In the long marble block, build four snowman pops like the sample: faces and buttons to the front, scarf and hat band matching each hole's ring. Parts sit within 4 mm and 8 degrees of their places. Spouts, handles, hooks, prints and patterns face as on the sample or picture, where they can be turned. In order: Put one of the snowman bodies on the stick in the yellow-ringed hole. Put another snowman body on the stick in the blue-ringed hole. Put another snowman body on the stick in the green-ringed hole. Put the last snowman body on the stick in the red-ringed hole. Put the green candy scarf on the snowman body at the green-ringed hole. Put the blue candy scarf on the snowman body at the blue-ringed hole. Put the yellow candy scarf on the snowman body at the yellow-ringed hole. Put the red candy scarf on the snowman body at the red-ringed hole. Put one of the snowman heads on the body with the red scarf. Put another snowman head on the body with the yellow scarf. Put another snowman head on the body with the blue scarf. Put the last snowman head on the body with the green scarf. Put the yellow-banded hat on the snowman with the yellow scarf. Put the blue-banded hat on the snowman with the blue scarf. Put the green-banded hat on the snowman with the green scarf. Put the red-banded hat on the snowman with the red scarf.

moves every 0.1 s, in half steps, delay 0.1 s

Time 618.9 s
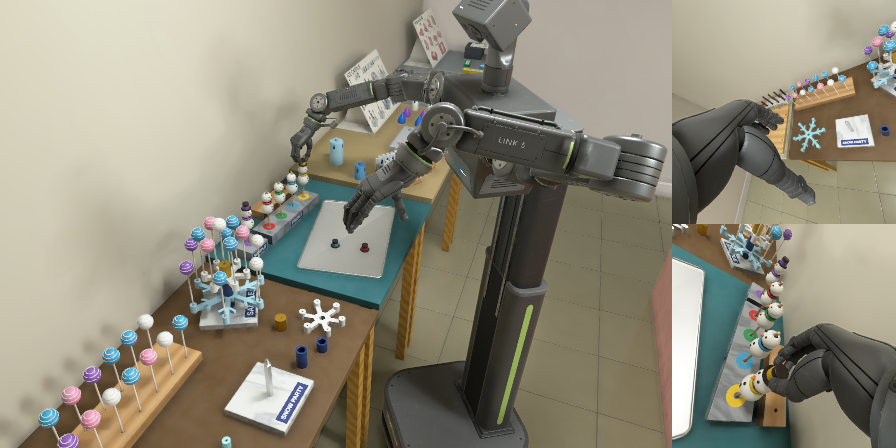C533 R476721687500600500422500437014t513527604i520553605m506553605r491536547l482535543e559652683 L520630453499600501598500517081t513510603i518411604m503410605r489410602l476412586e615599441

R502504503
hold
hold
hold
R501498502
R499498503
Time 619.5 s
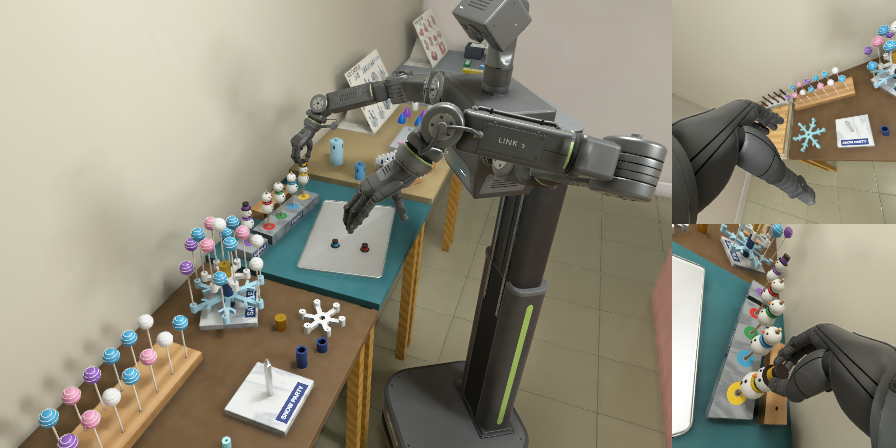C533 R476721687500600500422500437014t513527604i520553605m506553605r491536547l482535543e558653682 L520630453499600501598500517081t513510603i518411604m503410605r489410602l476412586e615599441

hold
hold
hold
Rt500507498m500496499
Rt500502500i500499500m500499500
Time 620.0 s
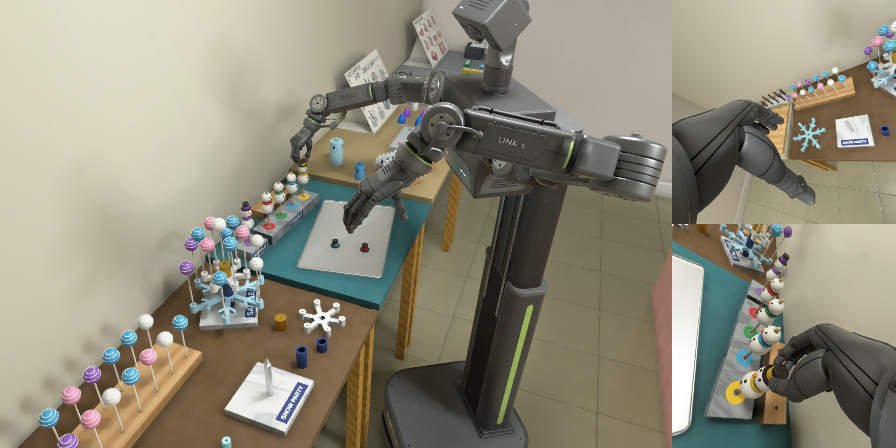C533 R476721688500600500422500437014t513527604i520553605m506553605r491536547l482535543e558653682 L520630453499600501598500517081t513510603i518411604m503410605r489410602l476412586e615599441

Rt500499500i500501500m500501500
Rt500499500i500501500
Rt500499500i500502500m500502500
Rt500498500i500503500m500502500
Rt500494500i500506500m500506500r500499501l500500501
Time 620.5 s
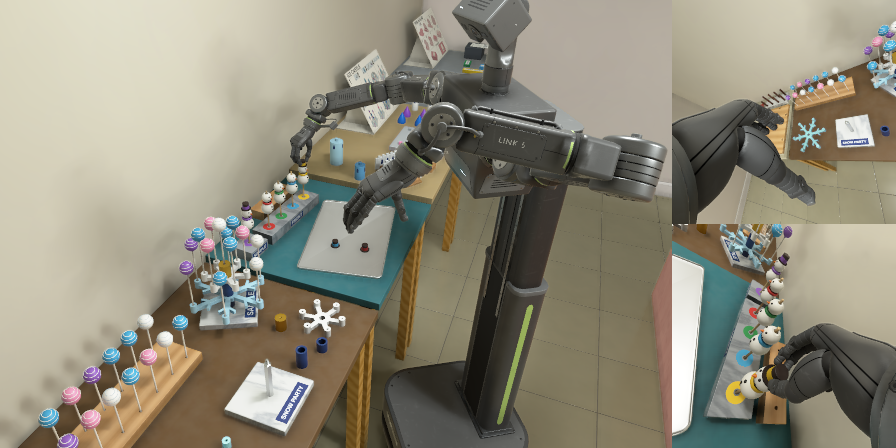C533 R476721688500600500422500437019t513524604i520555605m506556605r491536547l482535543e558653682 L520630453499600501598500517081t513510603i518411604m503410605r489410602l476412586e615599441

Rt500493500i500506500m500506500
Rr500499505l500498504
R503498501t500497500r500499504l500499503
Ri500501500l501499504
Rr501499503l501499503
